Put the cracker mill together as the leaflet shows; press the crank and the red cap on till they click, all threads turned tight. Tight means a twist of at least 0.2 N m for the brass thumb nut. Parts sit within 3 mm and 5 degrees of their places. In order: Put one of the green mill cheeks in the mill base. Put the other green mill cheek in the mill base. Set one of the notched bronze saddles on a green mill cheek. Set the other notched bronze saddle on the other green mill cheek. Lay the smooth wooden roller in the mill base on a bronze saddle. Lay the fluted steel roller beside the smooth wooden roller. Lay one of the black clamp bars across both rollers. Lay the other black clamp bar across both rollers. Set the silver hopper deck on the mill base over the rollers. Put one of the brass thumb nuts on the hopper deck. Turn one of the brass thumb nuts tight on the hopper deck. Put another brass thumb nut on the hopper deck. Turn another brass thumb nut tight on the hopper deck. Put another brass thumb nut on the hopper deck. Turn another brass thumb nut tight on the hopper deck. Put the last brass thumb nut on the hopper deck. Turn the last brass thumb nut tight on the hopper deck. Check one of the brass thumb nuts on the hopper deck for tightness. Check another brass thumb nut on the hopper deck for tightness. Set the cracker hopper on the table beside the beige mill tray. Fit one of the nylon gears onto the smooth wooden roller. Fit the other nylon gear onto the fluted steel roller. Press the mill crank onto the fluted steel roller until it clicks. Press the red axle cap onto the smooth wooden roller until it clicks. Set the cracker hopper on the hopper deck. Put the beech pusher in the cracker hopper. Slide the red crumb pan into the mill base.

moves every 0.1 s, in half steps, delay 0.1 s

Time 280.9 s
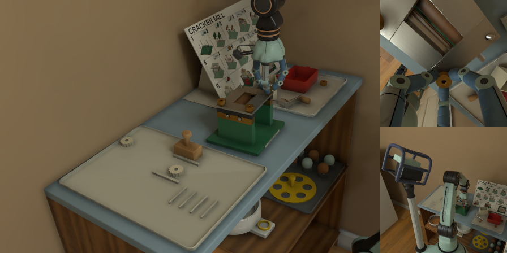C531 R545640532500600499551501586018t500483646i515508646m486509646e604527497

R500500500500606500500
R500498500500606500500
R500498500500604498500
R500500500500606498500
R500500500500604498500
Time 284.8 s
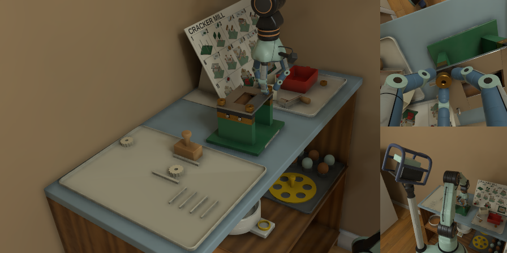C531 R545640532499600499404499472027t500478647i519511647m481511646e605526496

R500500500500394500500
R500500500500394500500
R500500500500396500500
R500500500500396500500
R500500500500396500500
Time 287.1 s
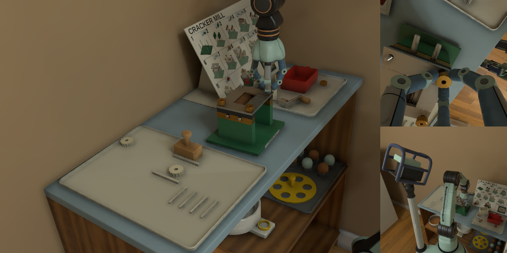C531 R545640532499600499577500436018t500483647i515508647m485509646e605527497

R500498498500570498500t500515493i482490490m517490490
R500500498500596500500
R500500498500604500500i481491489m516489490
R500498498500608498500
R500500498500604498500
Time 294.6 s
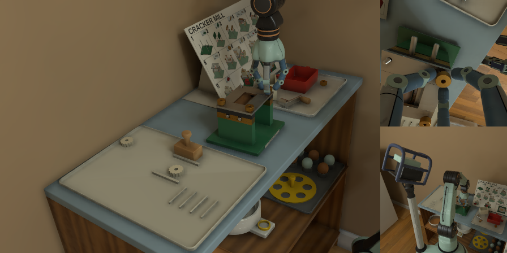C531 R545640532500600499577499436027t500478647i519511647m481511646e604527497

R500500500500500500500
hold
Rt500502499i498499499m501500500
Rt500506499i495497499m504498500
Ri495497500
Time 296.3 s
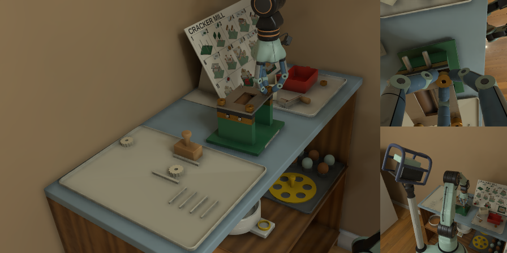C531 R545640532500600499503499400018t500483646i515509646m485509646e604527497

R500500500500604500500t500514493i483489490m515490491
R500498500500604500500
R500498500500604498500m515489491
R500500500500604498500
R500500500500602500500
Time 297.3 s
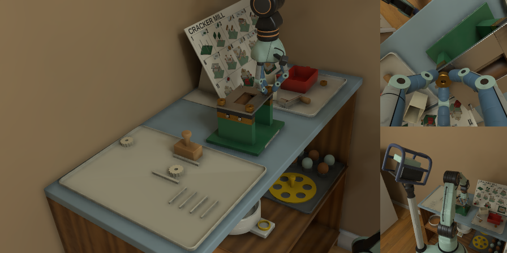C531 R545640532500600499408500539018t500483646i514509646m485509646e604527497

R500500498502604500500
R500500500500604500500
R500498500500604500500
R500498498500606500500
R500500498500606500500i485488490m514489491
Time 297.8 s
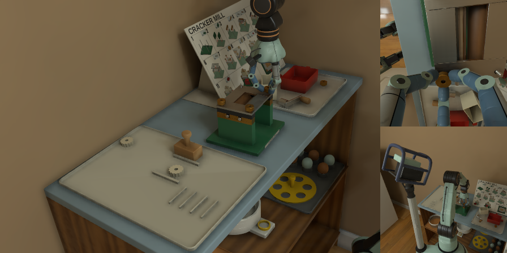C531 R545640532500600500483500598018t500483646i514509646m485509646e604527497

R500498500500606500500
R500498500500602498500
R500500498500604498500
R500498498500604500500
R500498498500604500500
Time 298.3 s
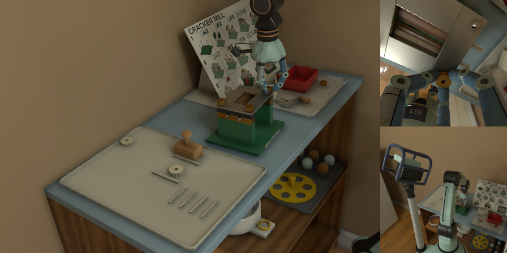C531 R545641532500600499574501567018t500483646i515509646m485509646e604527497

R500500500500606498500
R500498500502606498500
R500498500502606500500
R500500500500604500500
R498498500500578500500
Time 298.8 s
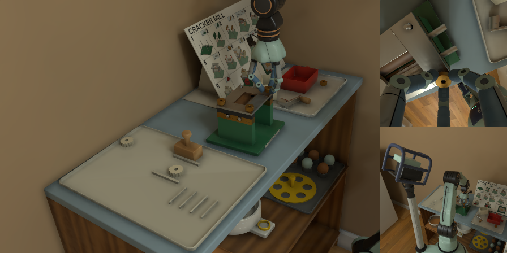C531 R545641532499600499599500484018t500483646i515508646m485509646e604527497

R498498500500532500500
R500498500500508500500t500512494i487490492m511490493
Rt500514493i485489491m513489491
Rt500510496i490492495m508492495
Rt500505498i495496498m504496498
Rt500499500i500500499m500501500
Rt500498500i502501500m498501500
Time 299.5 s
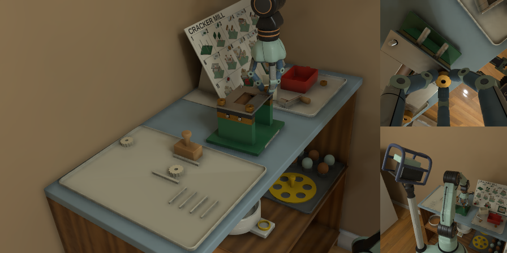C531 R545640532499600499592500460020t500482647i516509647m484509646e604527497

Rt500497500i502501500m498501500
hold
hold
Ri501501500
Rm499501500
R500502500500472500500t500499500i501501500
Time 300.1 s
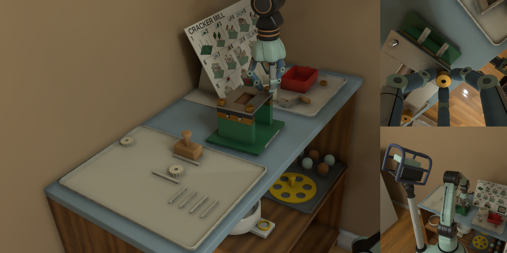C531 R545640532499600499592500460026t500479647i518511647m482510646e605527497

R500502500500428500500i501500500
R500500500500402500500m499500500
R500500500500398500500
R500500500500396500500
R500500500500396502500
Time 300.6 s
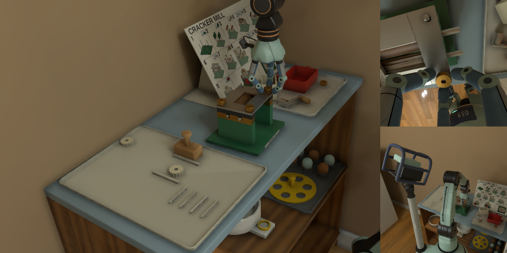C531 R545641532500600499591500542027t500478647i519511647m481511646e604527497

R500500500498396502500
R500500500498394500500
R500500500500396500500
R500500500500396500500
R500500500500394502500
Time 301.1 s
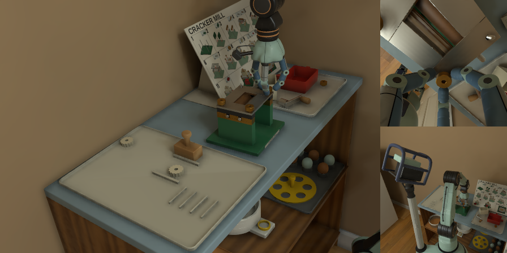C531 R545640532500600499513500599028t500478647i519511647m481511646e604527497

R500500500500396502500
R500500500500396500500
R500500500500396500500
R500500500498394500500
R500500500498396500500
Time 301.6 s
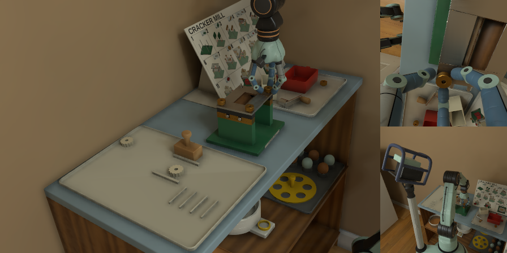C531 R545640532500600500424500565028t500478647i519511647m481511646e604527497

R500500500500396500500
R500500500500396502500
R500500500500396502500
R500500500500398500500
R500500500500396500500
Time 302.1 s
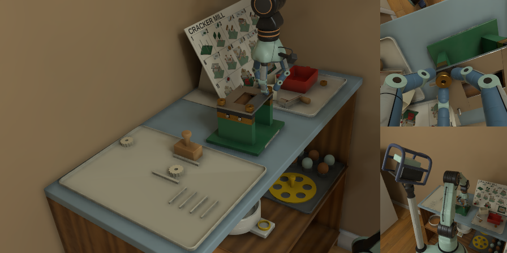C531 R545641532499600500402499481028t500478647i519511647m481511646e605527497

R500500500500396500500
R500500500500394500500
R500500500500396500500
R500500500500394502500
R500500500500396502500
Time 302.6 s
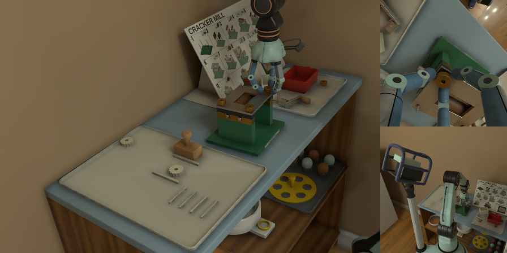C531 R545641532499600499473499404028t500478647i519511647m481511646e605527497

R500500500500398500500
R500500500500396500500
R500500500500394500500
R500500500500394500500
R500500500500426500500
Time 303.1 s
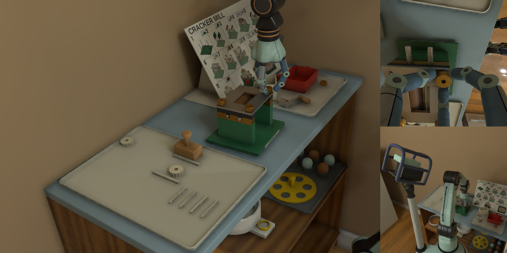C531 R545640532500600499558500418028t500478647i519511647m481511646e604527497

R500500500500464500500
hold
hold
Rt500505500i495497500m504498500
hold
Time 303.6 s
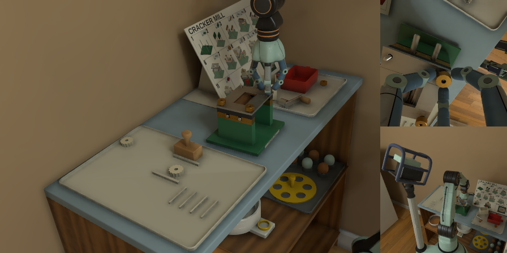C531 R545640532500600499577500436026t500479647i518510647m482510646e604527497

Rt500506500i495497500m504498500
Rt500500499i499500499m504498500
Rt500505498i494497497m504498498
R500500500t500510495i487493493m511494494
Rt500512495i486491493m512493493
hold
R500498500500510500500
R500498500500550500500
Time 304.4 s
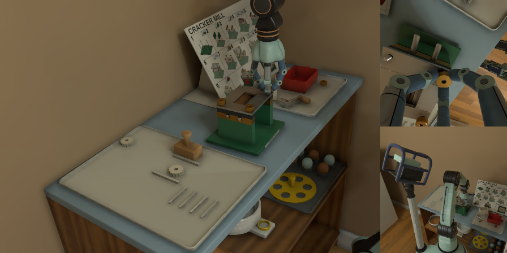C531 R545641532500600499577500436019t500482647i515509647m485508646e604527497

R500500500500586500500
R500500500500600500500t500511495i485492492m512493493
R500498500500604500500t500512494i483491490m514492492
R500498500500604500500t500514493i482490489m515491491
R500500500500604498500i481489489m516491491
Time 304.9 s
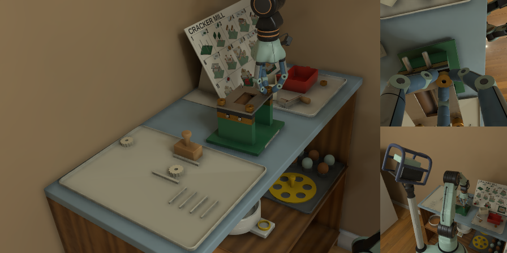C531 R545641532499600499502499400018t500482646i515509647m485508646e604527497

R500498498500606498500
R500498498502606500500
R500498500502606500500
R500498500500604500500
R500498500500606498500
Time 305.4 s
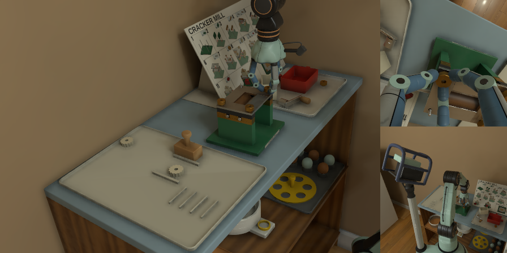C531 R545641532500600500417500444018t500483646i515509647m485508646e604527497

R500498498500604498500
R500498498500602500500
R500498498500606500500
R500498500500604500500i483488489m517492490
R500498500502604500500
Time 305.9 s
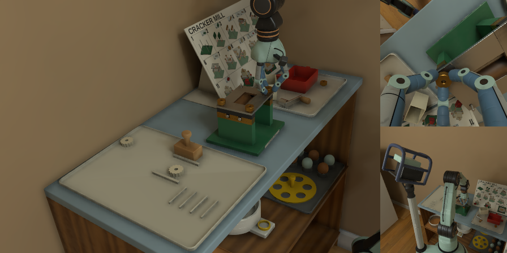C531 R545641532500600500408501539018t500483646i514509646m485508646e604527497

R500498498502606498500
R500498498500606500500
R500498500500604500500
R500498500500602500500
R500498500500606500500
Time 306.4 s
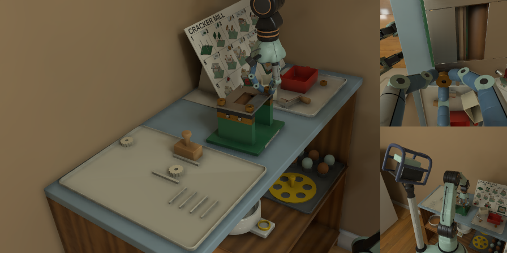C531 R545641532500600499484501599018t500483646i515508647m486508646e604527497

R500498500500606498500
R500498500500604498500
R500498500502604500500
R500498500502606500500
R500498500500604498500
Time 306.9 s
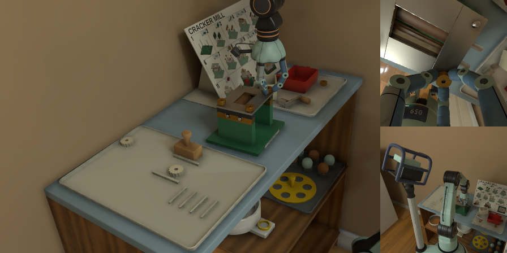C531 R545641532500600499575501567018t500483646i515508647m486508646e604527497

R500498500500602498500
R500498500502606500500
R500498500502606500500
R500498500500592500500
R500498500500556500500i481490490m516491491
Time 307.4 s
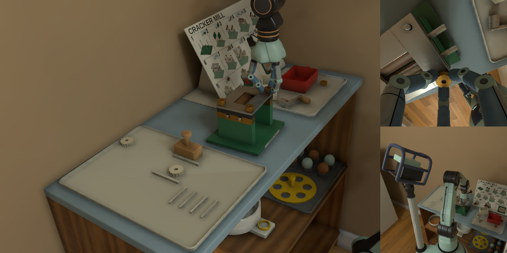C531 R545641532500600499597500475018t500483646i515508647m486508646e604527497

hold
Rt500512495i484491491m514493493
Rt500510496i486492492m511494494
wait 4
Rt500507497i490494495m508496496
Rt500502499i497498499m503499499
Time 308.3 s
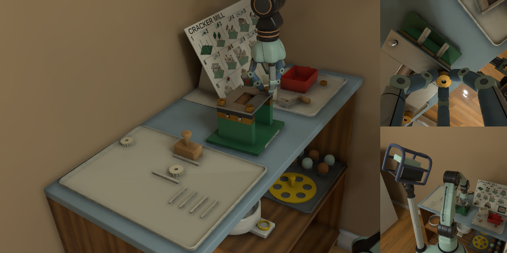C531 R545641532499600499592500460021t500481647i516509647m484509646e604527497

Rt500499500i501501500m499501500
Rt500497500i503502500m497502500
R500498500t500497500
hold
Ri502501500
hold
R500500500498490500500
R500500500498452500500
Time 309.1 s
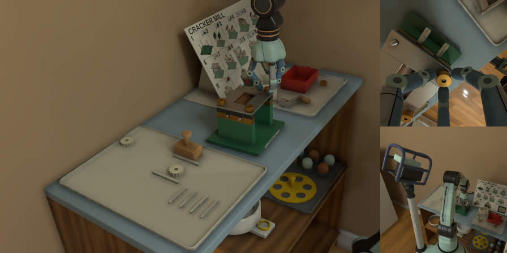C531 R545640532499600499592500461027t500478647i519511647m482510646e604527497

R500500500500414500500
R500500500500400500500
R500500500500396500500
R500500500500396500500
R502500500498396502500
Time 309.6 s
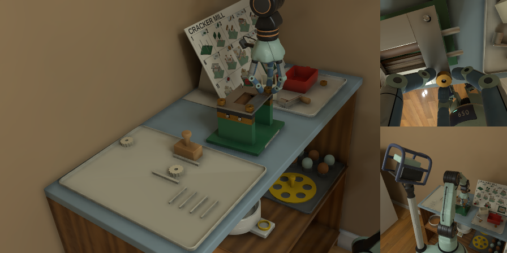C531 R545640532500600499595500533027t500478647i520511647m482510646e604527497

R502500500498396502500
R500500500500394500500
R498500500500394500500
R500500500498396500500
R500500500498394502500
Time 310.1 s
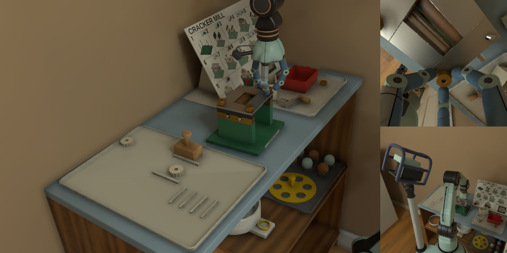C531 R545640532501600499513500599027t500478647i520511647m482510646e604527497

R500500500500398502500
R500500500500396500500
R500500500500394500500
R500500500500396500500
R500500500498394500500
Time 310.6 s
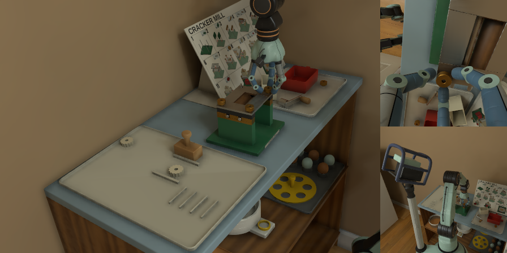C531 R545640532500600500431500573027t500478647i520511647m482510646e604527497

R500500500498394500500
R500500500500396502500
R500500500500396502500
R500500500500394500500
R500500500500396500500
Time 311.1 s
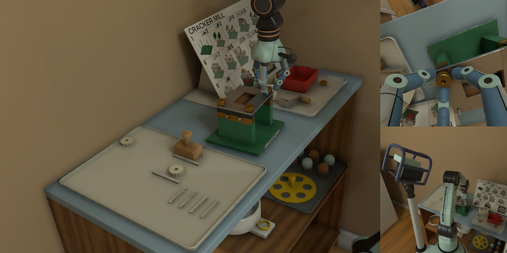C531 R545640532499600500402499480027t500478647i520511647m482510646e605526496

R500500500500394500500
R500500500500396500500
R500500500498396500500
R500500500498396500500
R500500500500396502500
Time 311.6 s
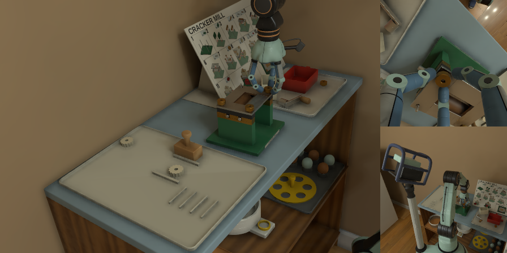C531 R545640532500600499473499404027t500478647i520511647m482510646e604527497

R500500500500396502500
R500500500500396500500
R500500500500394500500
R500500500500406500500
R500500500500444500500
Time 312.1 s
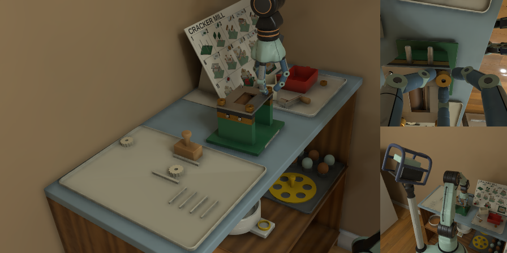C531 R545640532500600499566500425027t500478647i520511647m482510646e604527497

hold
hold
hold
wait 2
R500502500
hold
